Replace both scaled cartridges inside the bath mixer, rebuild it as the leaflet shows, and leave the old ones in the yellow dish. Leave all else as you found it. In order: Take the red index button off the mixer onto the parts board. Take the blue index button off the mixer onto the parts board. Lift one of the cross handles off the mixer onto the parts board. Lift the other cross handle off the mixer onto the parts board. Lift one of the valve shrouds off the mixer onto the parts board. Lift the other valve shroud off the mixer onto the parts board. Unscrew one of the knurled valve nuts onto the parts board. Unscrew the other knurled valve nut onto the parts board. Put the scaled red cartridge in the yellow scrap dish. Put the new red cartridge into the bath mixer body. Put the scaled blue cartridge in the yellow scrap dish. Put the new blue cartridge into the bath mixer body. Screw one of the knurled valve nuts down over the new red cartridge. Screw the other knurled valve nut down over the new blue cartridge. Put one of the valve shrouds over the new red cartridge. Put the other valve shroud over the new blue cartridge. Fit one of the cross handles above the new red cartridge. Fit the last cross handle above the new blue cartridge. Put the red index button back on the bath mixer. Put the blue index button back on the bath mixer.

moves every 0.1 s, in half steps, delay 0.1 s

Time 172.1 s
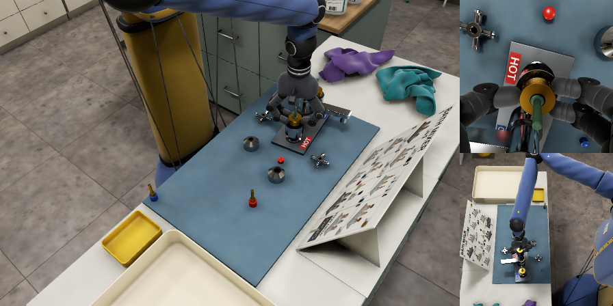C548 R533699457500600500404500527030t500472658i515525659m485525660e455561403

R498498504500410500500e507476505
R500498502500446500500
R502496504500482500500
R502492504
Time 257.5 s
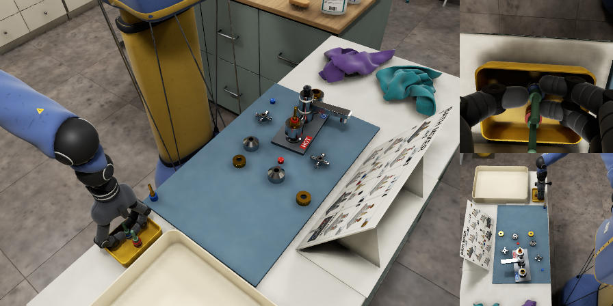C548 R419716377500600500563500578010t500480659i515512661m485513661e331574411

Rt500493500i500511500m500510500
Rt500497500i500509499m500508499
Rt500500499
Rt500502500i500502499
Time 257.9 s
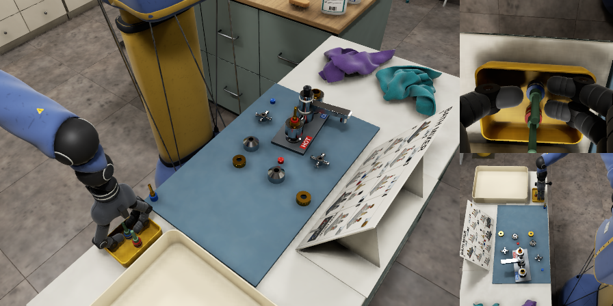C548 R419716377500600500563500578025t500474659i515522661m485521661e331574411

hold
R500490502t500498501i500503500m500503500
R500468504500504502500t500497500m500503500
R503444506500510502500
R505426512500518500500
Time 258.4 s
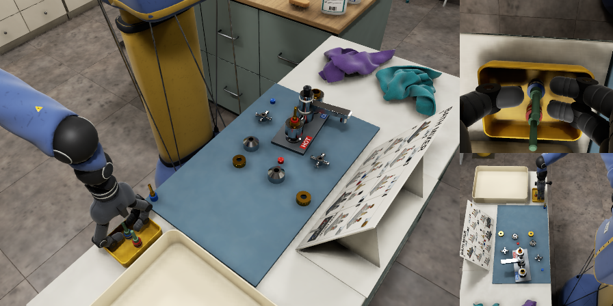C548 R419713377500600500564500577028t500474659i515524660m485524660e330573411

R510424525500526500500
R523444552500528502500
R533468575500530502500
R538482585502530500500
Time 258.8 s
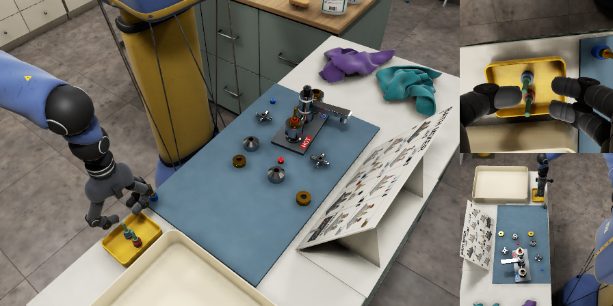C548 R421699383500600499576500565030t500473659i515525660m485525660e326571414

R538486583502528500500
R533488573502524500500
R526490560502520500500
R518494546502514500500
